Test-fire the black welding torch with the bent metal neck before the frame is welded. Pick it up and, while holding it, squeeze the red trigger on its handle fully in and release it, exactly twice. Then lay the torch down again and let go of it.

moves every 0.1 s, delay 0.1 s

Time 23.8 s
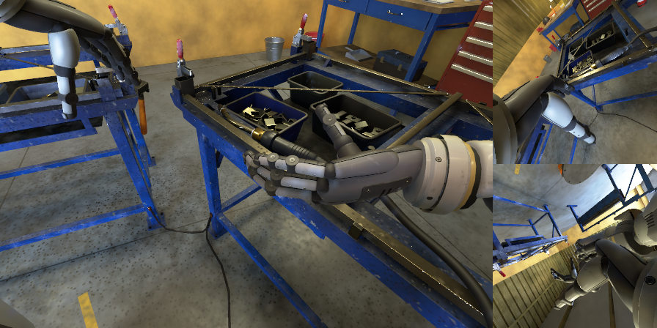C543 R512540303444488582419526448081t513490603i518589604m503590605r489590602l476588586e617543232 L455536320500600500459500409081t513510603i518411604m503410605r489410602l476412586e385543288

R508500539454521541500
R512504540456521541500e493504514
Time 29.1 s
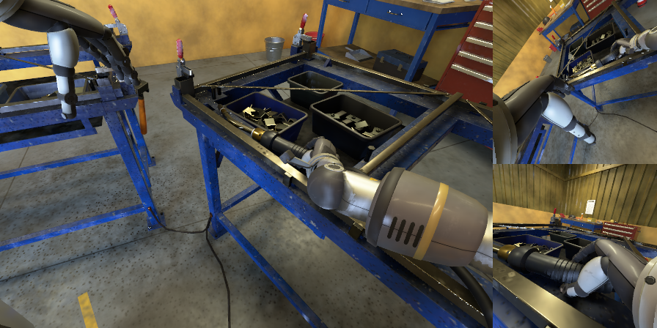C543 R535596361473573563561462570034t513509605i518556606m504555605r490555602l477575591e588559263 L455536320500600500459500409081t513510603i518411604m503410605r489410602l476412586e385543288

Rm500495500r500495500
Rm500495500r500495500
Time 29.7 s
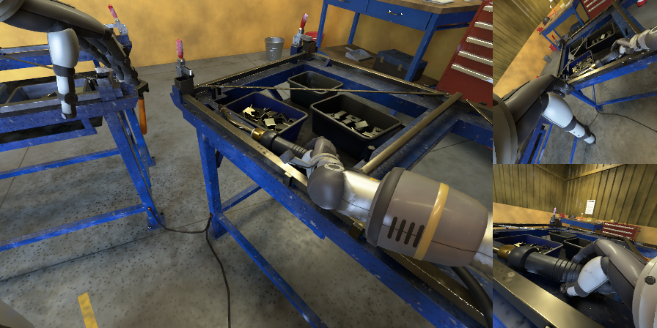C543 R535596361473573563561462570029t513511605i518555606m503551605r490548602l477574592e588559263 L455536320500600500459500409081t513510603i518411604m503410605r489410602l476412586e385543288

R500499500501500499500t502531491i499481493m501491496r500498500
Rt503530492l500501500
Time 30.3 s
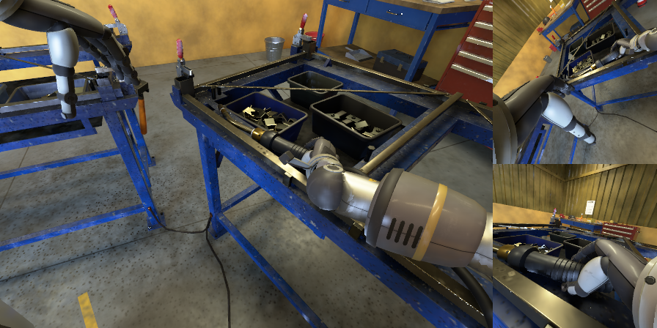C543 R535596361474573563561461569027t513513604i520554606m504550605r490545602l476574592e588559263 L455536320500600500459500409081t513510603i518411604m503410605r489410602l476412586e385543288

Rt505541484i495475489m500490496l500499500
hold
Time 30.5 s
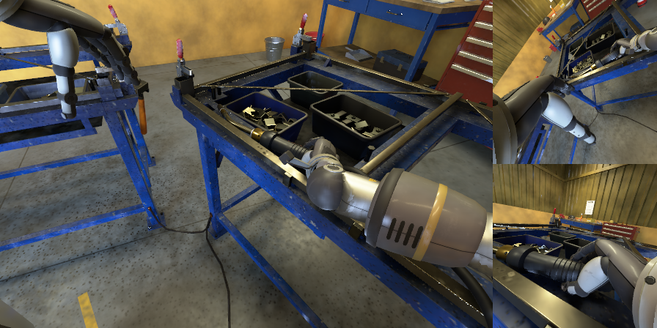C543 R535596361474573564561461569026t513513604i520554606m504549605r490545602l476574592e588559263 L455536320500600500459500409081t513510603i518411604m503410605r489410602l476412586e385543288

hold
R500497500501499501500 L506501504500501500500t500497501i500503501m500504500r500504500l500503501
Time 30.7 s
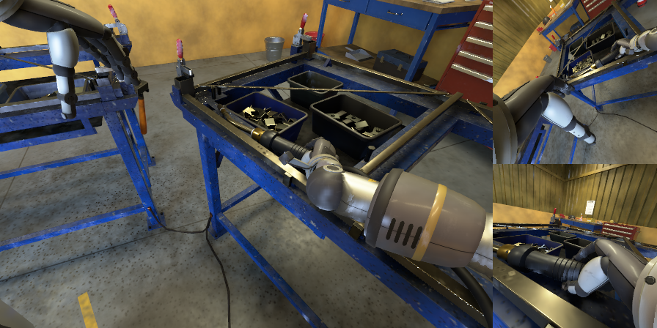C543 R535596361474573563561461569025t513514604i519554606m504549605r490545602l477571593e588559263 L455536320500600500459500409081t513510603i518411604m503410605r489410602l476412586e385543288

R500496500502498502500 L515503510499501501500t500496501i500505501m500505500r500505500l500503502
R501494500502497503500 L527506518498502501500t500495501m500505500r500505500
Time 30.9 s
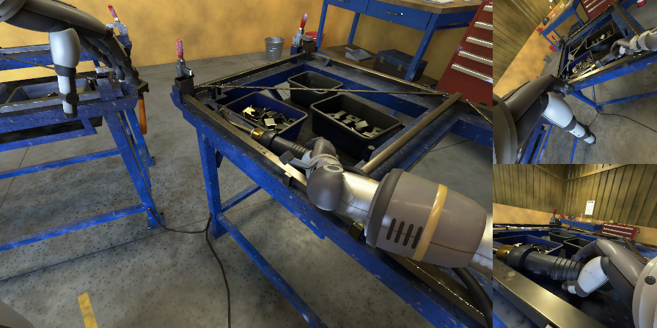C543 R535596361473572564561461569025t512514604i520554606m504549605r490545602l477570593e588559262 L456536320500600500458500409081t513510603i518412604m503411605r489411602l477413586e385542288

R501493499502497503500 L539508525498504501500t500495500i500505500m500505500r500505500e539509542
R501492499503497504500 L549510530497505502500t500498500i500501500m500501500r500505500l500502501e545504543
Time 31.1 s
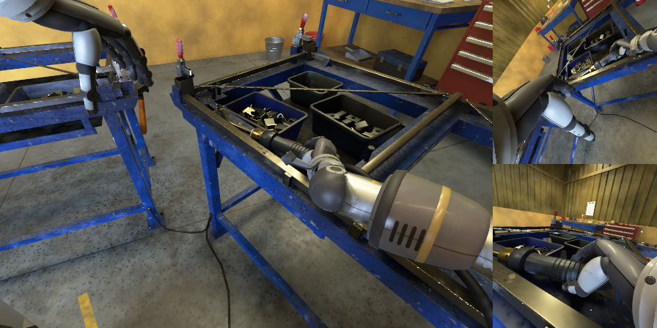C542 R535594361470570565560461569025t512514604i520554606m504548605r490545602l477570593e590560261 L463537325499600498456498410077t513506604i518416605m503416605r490415602l476415587e393542298

R500489499504496506500 L551510531497505503500t500487502i500506501m500503500r500503500l500504502e541492536
R499483498506495507500t507540484i496474488m500491496l500503499 L551509530498505503500t500498500i500502500l500501500e541492531
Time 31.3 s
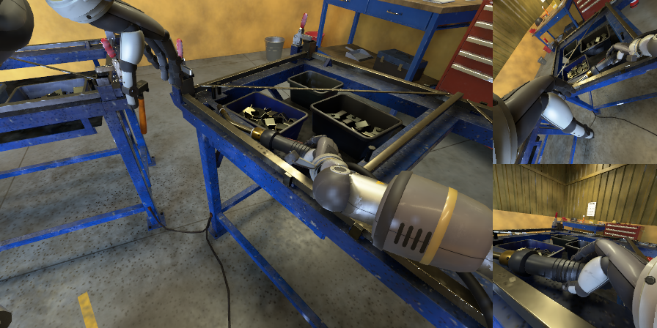C543 R535594361468568566560461569025t511514604i520554606m504549605r490545602l477570593e590560260 L471539330497600496454495411073t513504604i518418605m503417605r490418602l477415588e398542302

R498480498509495509500 L550511531498505502500t500492501i500504501l500502501e546500529
R498478497510496510500 L551511532497505502500t501482499i500509500m500505500e550504526
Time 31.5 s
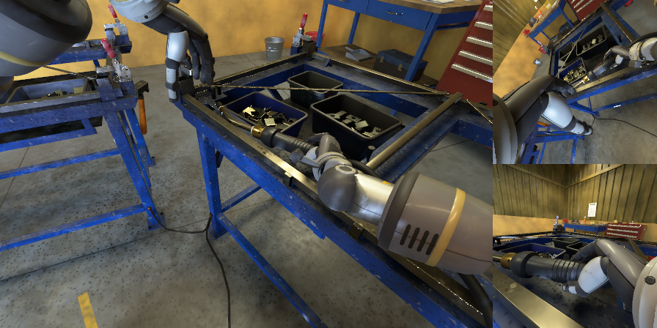C543 R535591361464565567560461570025t510514604i520554606m503548605r490545602l476570593e591560259 L482541337495600494451492413065t513498606i518421606m503419605r490419602l477418589e407540309

R500477496509498508500t510541483m501492496 L551511532497505502500t500499500i500501500m500501500l500500501
R499479496508498506500 L551511532497505502500t500509499i500496499l500501500
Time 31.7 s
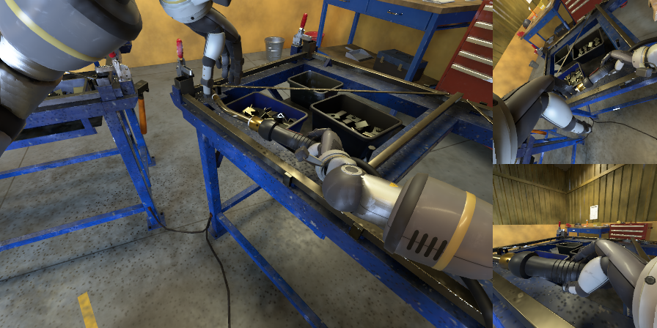C543 R534585360458557571561460568025t510513604i519553606m503548605r490545602l476570593e594561257 L495543345492599491447489416052t513488606i518426606m503421605r490419602l477418589e424540317

R497484497507498505500e502504496 L551511531497505502500m500498500
R498492498505499503500e500503498 L551512532498505502500
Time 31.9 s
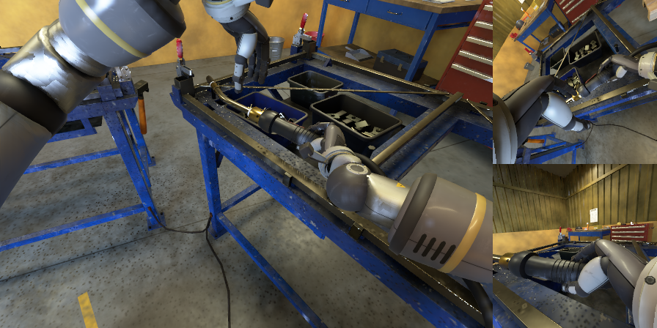C543 R534581360455552573561458567025t511513604i519553606m504548605r490545602l476570593e594562256 L506546352490599489444485418063t513497605i518422606m503421605r490419602l477420590e436540321

R500495499e500502499 L551513532498504502500
Re500502499 L544520527498504501500
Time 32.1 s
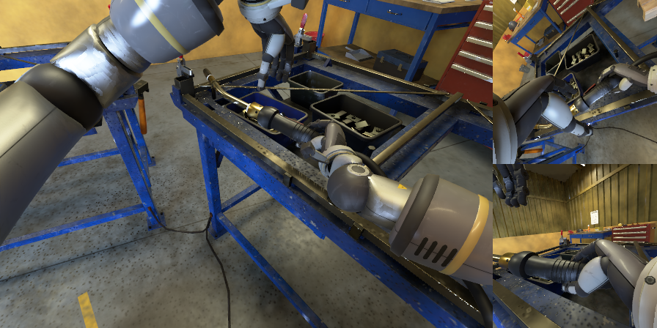C543 R533580360455550574561457566025t511513604i519553606m504548605r490545602l476570593e594562256 L517548359488598488442483421068t513501605i518420605m503420605r490419602l477422590e447539322

L536532521498504501500
L521537513
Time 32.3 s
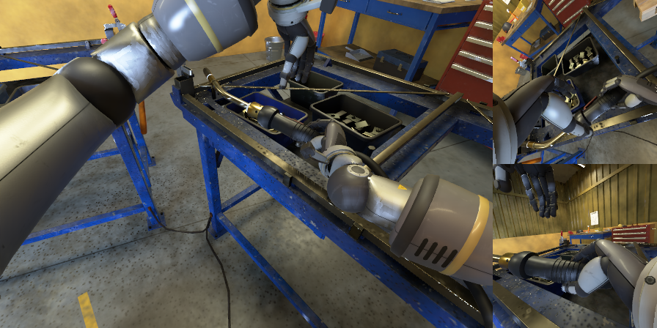C543 R533580360455550574561457566025t511513604i519553606m504548605r490545602l476570593e594562256 L525551363486598487440481422069t513501605i518420605m503420605r490419602l477422590e452538322

L508534504499501500500
Rt510542483 L500522499
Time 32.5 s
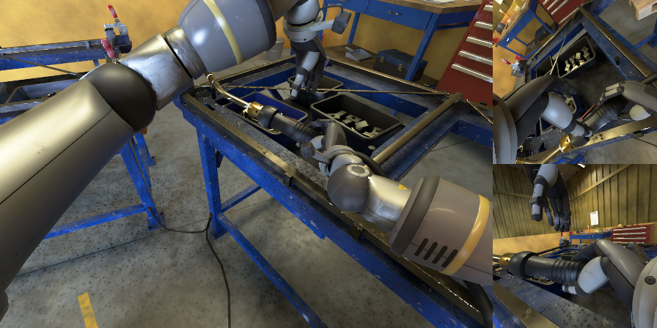C543 R534580360455550574561457566025t511513604i519553606m504548605r490545602l476570593e594562256 L530561367485598486439479424069t513501605i518420605m503420605r490419602l477422590e457543322

hold
hold
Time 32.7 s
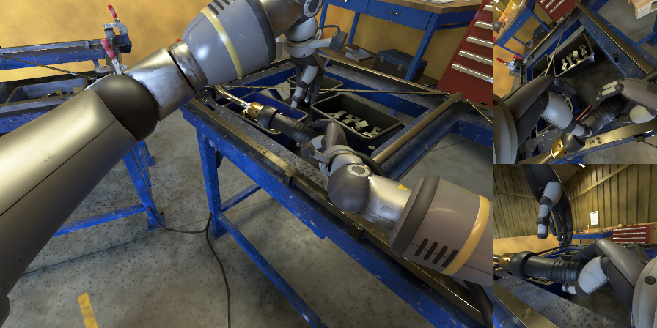C543 R534580360455550574561457566025t511513604i519553606m504548605r490545602l476571593e594562256 L530564366485598485438479424069t513501605i518420605m503420605r490419602l477422590e456544322

hold
hold
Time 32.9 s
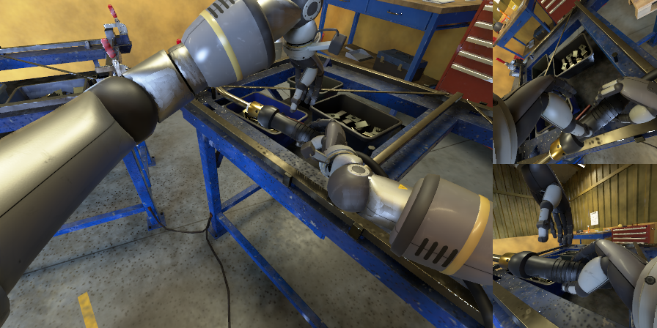C543 R534580360455550574561457566025t511513604i519553606m504548605r490545602l476571593e594562256 L530564367485598485438479424069t513501605i518420605m503420605r490419602l477422590e456544322

Rt511542483
hold
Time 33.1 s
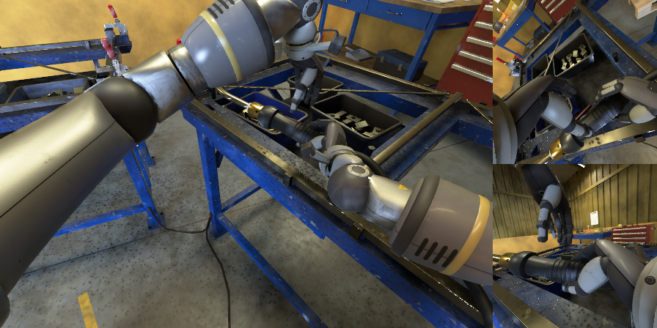C543 R534580360455550574561457566025t511513604i519553606m504548605r490545602l476571593e594562256 L530564367485598485438479424069t513501605i518420605m503420605r490419602l477422590e456544322

R499497499
hold
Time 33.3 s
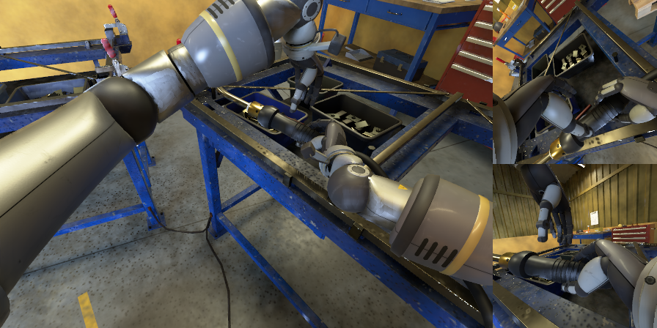C543 R534580360455550574561457566025t512513604i519553606m504548605r490545602l477571593e594562256 L530564367485598485438479424069t513501605i518420605m503420605r490419602l477422590e456544322

hold
R499498500
hold
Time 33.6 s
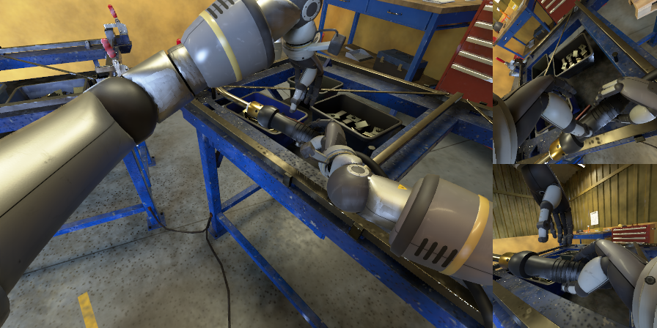C543 R533580360455550574561457566025t512513604i519553606m504548605r490545602l477571593e594562256 L530564367485598485438479424069t513501605i518420605m503420605r490419602l477422590e456544322

L499502498502499499500
Rt512542482i498474487m500493496 L494508492509497496500
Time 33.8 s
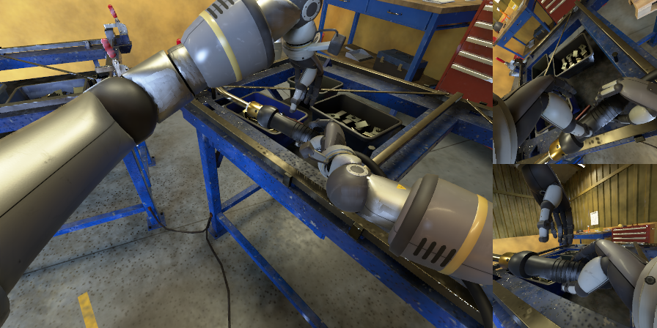C543 R533580360455550574561457566025t512513604i519553606m504548605r490545602l476572593e594562256 L530565367485598485438479424069t513501605i518420605m503420605r490419602l477422590e456544322

L490515487515495493500
L491520489512496494500
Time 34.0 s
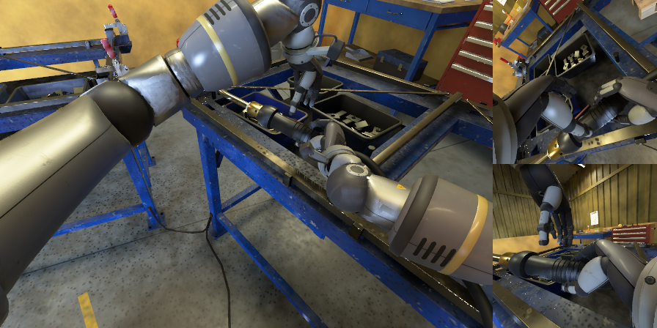C543 R533580360455550574561457566025t512513604i518553606m504548605r490545602l476572593e594562256 L529566365488599491440485422069t513501605i518420605m503420605r490419602l477422590e452547321

Ri500474488 L495521494e484512496
L498519498501500500500
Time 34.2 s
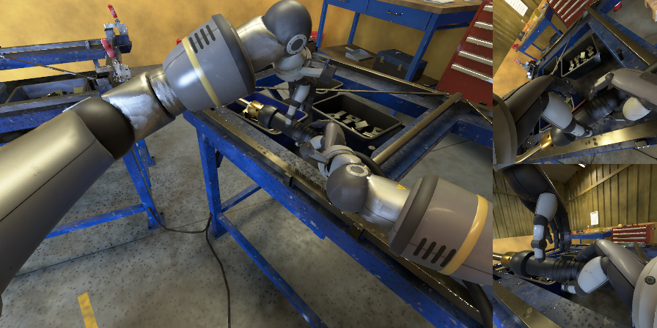C543 R533580360455550574561457566025t513514604i516554606m503549605r490545602l476572593e594562256 L527572363493600501442497419069t513501605i518420605m503420605r490419602l477422590e445553320

R500497499 L499514500501500500500
R500497499 L499507500
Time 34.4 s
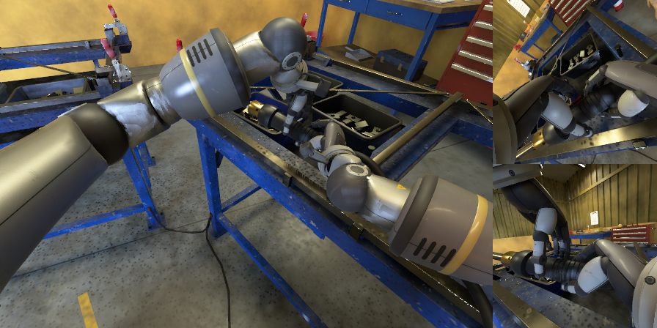C543 R533580360455550574561457566025t513514604i517554606m503549605r490545602l476572593e594562256 L527575363493600501442497419069t513501605i518420605m503420605r490419602l477422590e444553319

hold
L500500499
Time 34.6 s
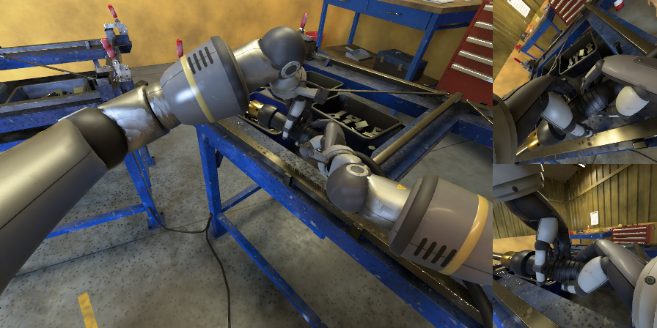C543 R533580360455550574561457566025t513514604i517554606m503549605r490545602l476572593e594562256 L527577363493600502442498419069t513501605i518420605m503420605r490419602l477422590e444554319

Rt510541483m501493497
hold
Lt500501500l499500500
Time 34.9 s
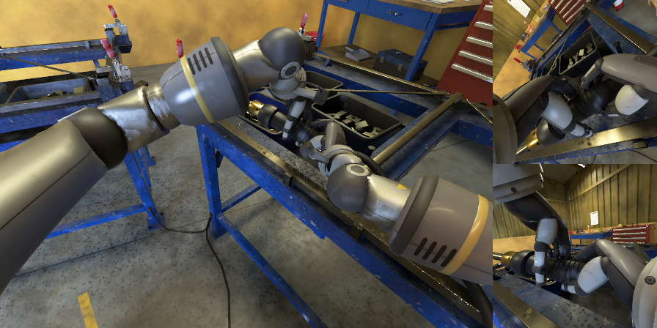C543 R533580360455550574561457566025t513514604i517554606m503549605r490545602l476572593e594562256 L527577363493600502442498419069t513501605i518420605m503420605r490419602l477422590e444554319

Lt500497500i500504500m500504500r500504500l500505501
Lt500493500i500507500m500507500r500507500l500508501
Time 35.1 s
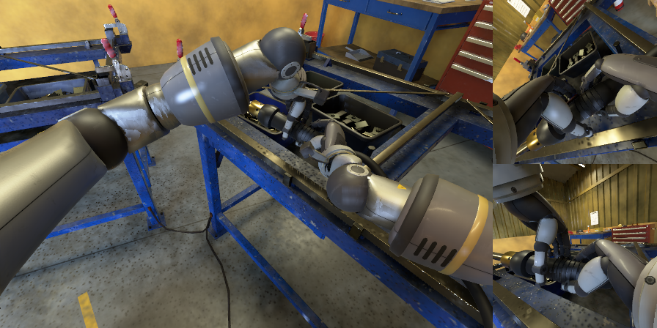C543 R533580360455550574561457566025t513514604i517554606m504549605r490545602l476572593e594562256 L527577363493600502442497419068t513501605i518421605m503421605r490420602l477424591e444554319

Lt500490500i500510500m500510500r500510500l500509500
Lt500490500i500510500m500511500r500511500l499508499
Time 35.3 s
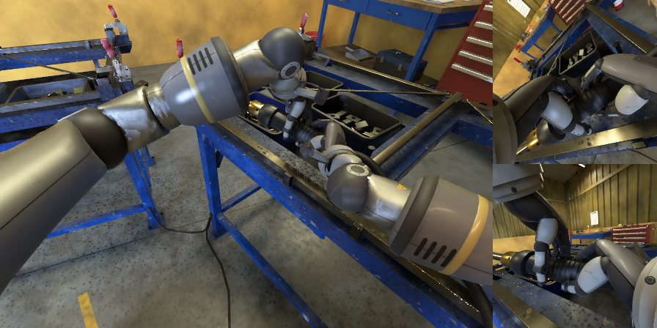C543 R533580360455550574561457566025t513514604i517554606m504549605r490545602l476572593e594562256 L527577363493600502442497419059t513497605i518425605m504425605r490424602l478430593e444554319

Lt500490500m500511500r500511500
Lt500490500i500498500m500499500r500505500l499499499
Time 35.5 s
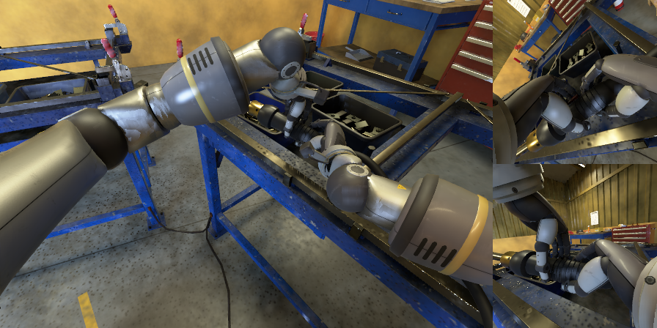C543 R533580360455550574561457567025t513514604i517554606m504549605r490545602l476572593e594562256 L527577363493600502442498419048t513491605i518430605m503431605r490431602l477436592e444554319

Lt500497500i500502500m500500499r500501500
Lt501488498i500507499m500503499r500502500
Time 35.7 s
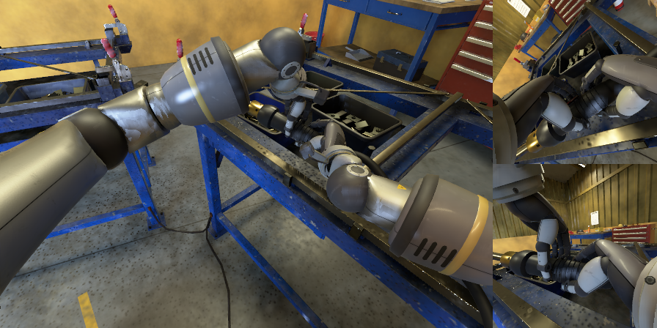C543 R533580360455550574561457567025t513514604i517554606m504549605r490545602l476572593e594562256 L527577363493600502442497419047t513489605i518429606m503430605r489432602l477434592e444554319

Lt501479495i500515498m500509498
Lt501478495r500504499
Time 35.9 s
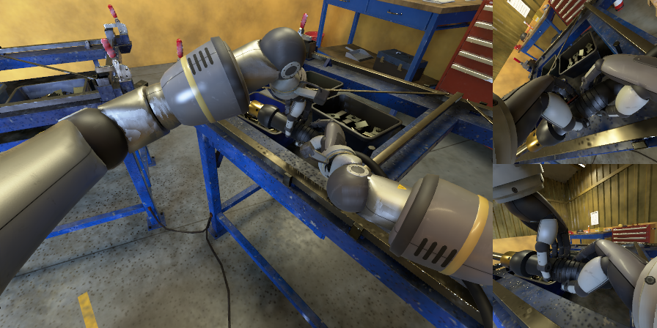C543 R533580360455550574561457566025t513514604i517554606m504549605r490545602l477572593e594562256 L527577363493600502442497419042t513487605i518432605m503432605r489433602l477434591e444554319

Lt502476494i499514498m500511498r500505499l500501500
Ll500505500
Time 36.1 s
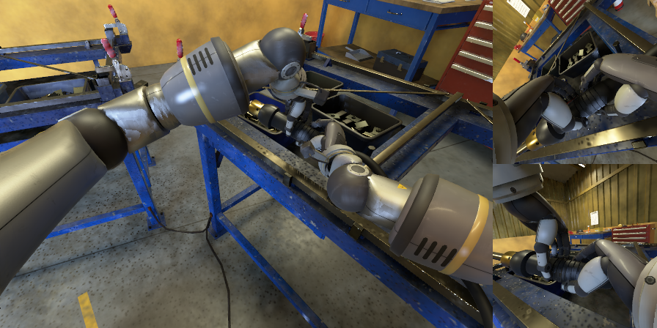C543 R533580360455550574561457566025t513514604i517554606m504549605r490545602l477572593e594562256 L527577363493600502442497419039t513485604i518434605m503434605r489433602l477434591e444555319

hold
Ll500504500
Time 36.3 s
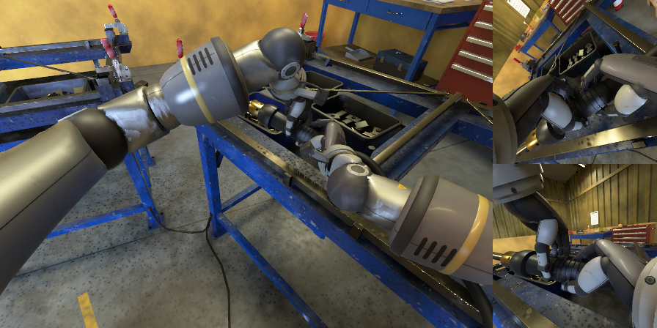C543 R533580360455550574561457567025t513514604i517554606m504549605r490545602l477572593e594562256 L527577363493600502442497419038t513486605i517435605m503435605r489434602l477437591e444555319

Lt502475494r500505499
hold
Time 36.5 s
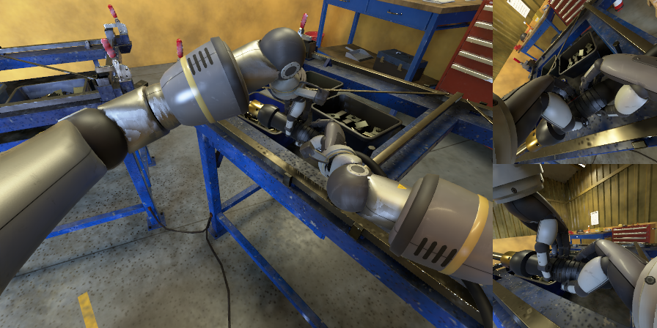C543 R533580360455550574561457567025t513514604i517554606m504549605r490545602l477572593e594562256 L527577363493600502442497419038t513486605i517436605m503435605r489434602l477438591e444555319

hold
L499498500
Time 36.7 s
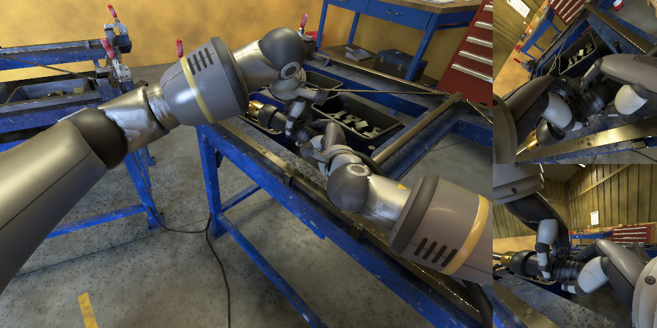C543 R533580360455550574561457567025t513514604i517554606m504549605r490545602l477572593e594562256 L527577363493600502442497419038t513486605i517436605m503435605r489434602l477439591e444554319

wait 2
Lt502476494i500512498m500508499
Lt501488498i500506499m500504499r500502500l500500501
Lt500501500i499500500m500500499r500499500l500499500
Li500499500m500499500
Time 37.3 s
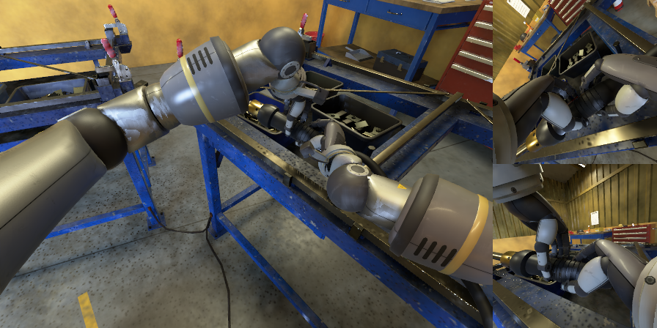C543 R533580360455550574561457567025t513514604i517554606m504549605r490545602l477572593e594562256 L527577363493600502442497419040t513487605i517435605m503434605r489434602l477438592e444554319

Lr500499500
L500499499t500499500i500501500m500499500r500499500l500498500
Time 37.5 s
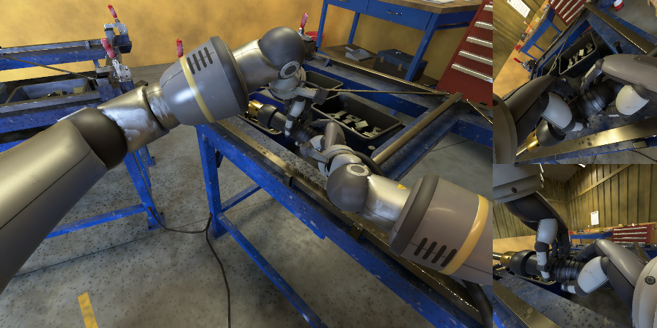C543 R533580360455550574561457567025t513514604i517554606m504549605r490545602l477572593e594562256 L527577363493600502442498419044t513489605i517432605m503433605r489433602l477438592e444554319

Lt499500500i500501500r500498500l500498500
Lt500504500i500497500m500496500r500495500l500494500
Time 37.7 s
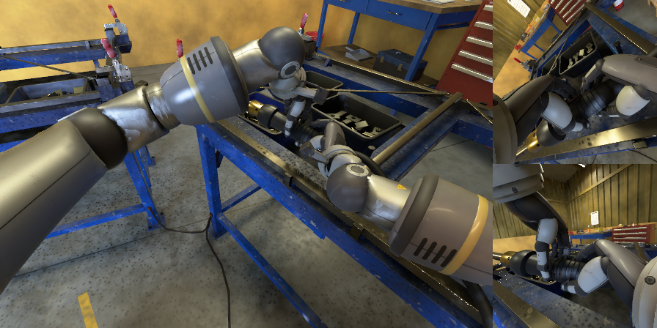C543 R533580360455550574561457567025t513514604i517554606m504549605r490545602l477572593e594562256 L527577363493600502442498419046t513490605i517431605m503431605r489432602l477436592e444554319

Lt500508500i500493500m500492500r500492500l500488500
Rt509541483 Lt500511499i500490499m500488499r500490500l500488499
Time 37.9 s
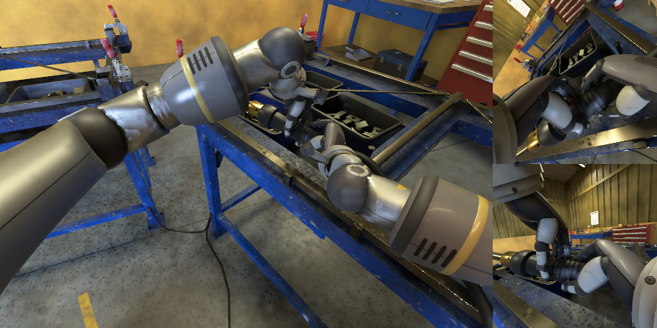C543 R533580360455550574561457567025t513514604i517554606m504549605r490545602l477572593e594562256 L527577363493600502442497419050t513492605i518428605m503429605r489429602l477433592e444554319

Li500489499r500492500l500492498
Lt500504500i500496500m500497500l500495498
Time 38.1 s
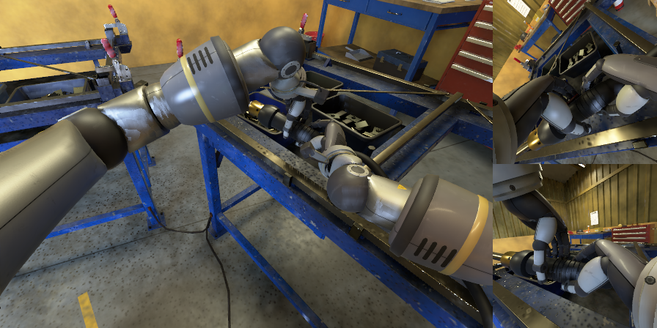C543 R533580360455550574561457566025t513514604i517554606m504549606r490545602l477572593e594562256 L527576363493600502442497419064t513498604i518422605m503422605r489423602l477424591e444554319

Lr500499500
Li500503501
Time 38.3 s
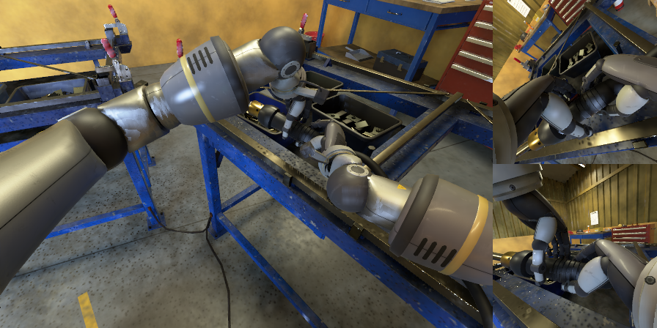C543 R533580360455550574561457566025t513514604i517554606m504549606r490545602l476572593e594562256 L527576363493600502442497419069t513501604i518419605m503420605r489420602l477423591e444554319

hold
Li500501500
hold
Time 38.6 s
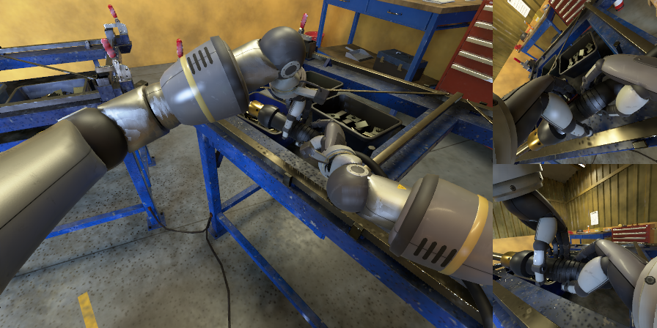C543 R533580360455550574561457566025t513514604i517554606m504549606r490545602l476572593e594562256 L527577363493600502442497419067t513501605i518421605m503421605r489420602l477421590e444554319

Lt500501500i500499500l500501500
Lt500497500i500502500m500504500r500504500l500504502
Lt500493500i500506500m500507500r500508500l500507501
Lt500490500i500510500m500510500r500510500l499508501
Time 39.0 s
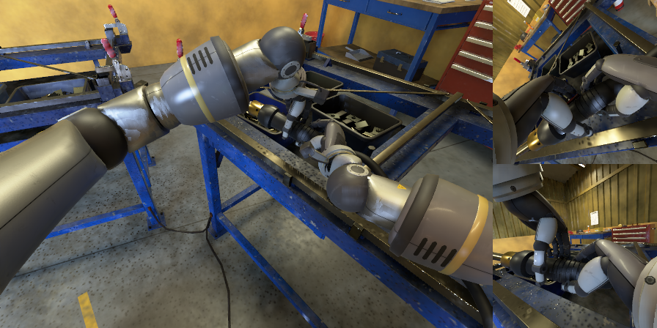C543 R533580360455550574561457566025t513514604i517554606m504549606r490545602l476572593e594562256 L527577363493600502442497419064t513500605i518422606m503423605r489423602l477424591e444554319

Lt500489500i500511500m500511500r500511500l500510500
Lt500490500i500511500m500511500r500511500l500504500
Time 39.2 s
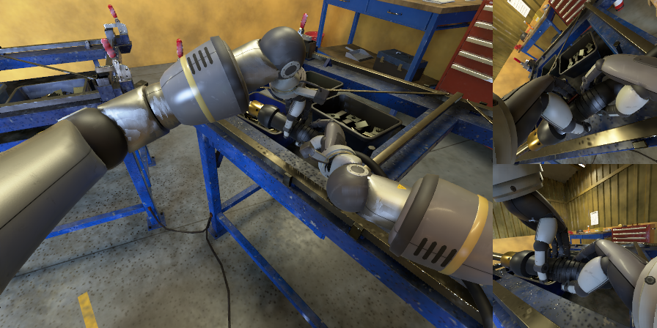C543 R533580360455550574561457566025t513514604i517554606m504549605r490545602l476572593e594562256 L527577363493600502442498419049t513492605i517429606m503430605r489431602l477432592e444554319

Lt500490500i500498500m500499500r500505500l500503500
Lt500495500i500500499m500500499r500501500l500499500
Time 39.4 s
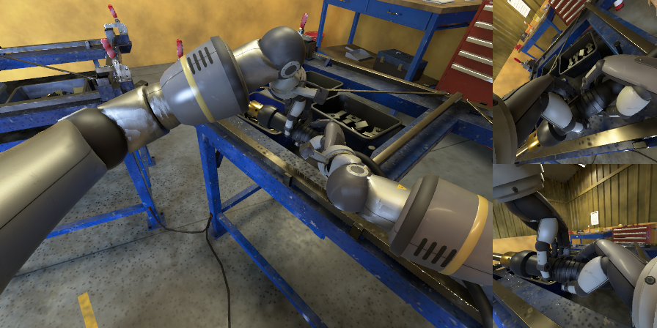C543 R533580360455550574561457567025t513514604i517554606m504549605r490545602l476572593e594562256 L527577363493600502442498419044t513489605i518432606m503433606r489434602l477434592e444554319

Lt501485498i500505499m500502499r501502500
Lt502477495i500514498m500508498r501504499
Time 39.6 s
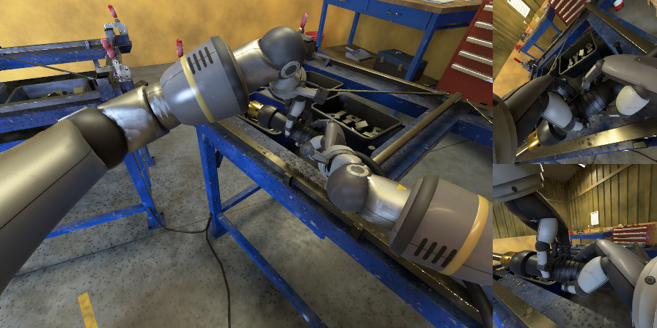C543 R533580360455550574561457567025t513514604i517554606m504549605r490545602l476572593e594562256 L527577363493600502442497419046t513489605i517430605m503431605r489433602l477434592e444554319

Li500512499
Lt502476493i500514498m500511498r500505499l500502500
